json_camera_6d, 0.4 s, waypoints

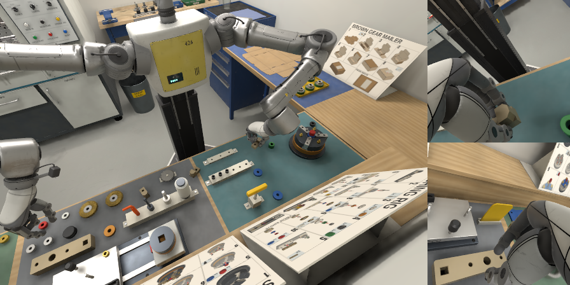R -495 245 575, 7 66 75, -28 73 -62, 10, tips 16 33 135, 17 71 136, 7 47 81, -11 43 71. L 194 -2 873, 7 65 75, 69 51 -51, 17, tips 15 -32 134, 26 -65 135, 7 -65 136, -11 -46 61. Camera 732, -6 -66 -75
{"right": {"position": [-0.495, 0.245, 0.575], "rotation": [0.957, 0.168, -0.237, -0.282, 0.735, -0.617], "gripper": 0.010, "thumb": [0.016, 0.033, 0.135], "index": [0.017, 0.071, 0.136], "middle": [0.007, 0.047, 0.081], "ring": [-0.011, 0.043, 0.071]}, "left": {"position": [0.194, -0.002, 0.873], "rotation": [0.722, -0.555, 0.413, 0.688, 0.513, -0.514], "gripper": 0.017, "thumb": [0.015, -0.032, 0.134], "index": [0.026, -0.065, 0.135], "middle": [0.007, -0.065, 0.136], "ring": [-0.011, -0.046, 0.061]}}

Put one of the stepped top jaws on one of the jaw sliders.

{"right": {"position": [-0.495, 0.245, 0.575], "rotation": [0.960, 0.164, -0.228, -0.273, 0.736, -0.620], "gripper": 0.012, "thumb": [0.016, 0.033, 0.134], "index": [0.017, 0.072, 0.136], "middle": [0.007, 0.047, 0.081], "ring": [-0.011, 0.043, 0.071]}, "left": {"position": [0.225, -0.022, 0.853], "rotation": [0.477, -0.687, 0.549, 0.877, 0.324, -0.355], "gripper": 0.002, "thumb": [0.017, -0.053, 0.127], "index": [0.024, -0.056, 0.132], "middle": [0.006, -0.054, 0.131], "ring": [-0.011, -0.047, 0.060]}}
